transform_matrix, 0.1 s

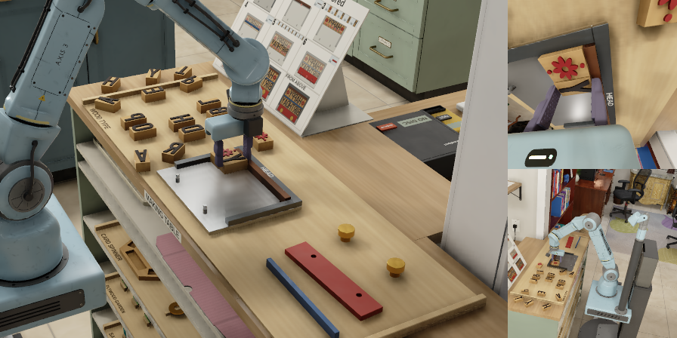R 498 -55 43, 0 -1 -100, 100 0 0, 50. Camera -199 -1320 860, 43 75 -51, 88 -48 3
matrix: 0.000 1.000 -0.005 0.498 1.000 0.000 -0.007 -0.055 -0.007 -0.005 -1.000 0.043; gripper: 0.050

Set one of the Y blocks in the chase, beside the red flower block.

matrix: 0.001 1.000 -0.004 0.498 1.000 -0.001 -0.006 -0.054 -0.006 -0.004 -1.000 0.042; gripper: 0.060
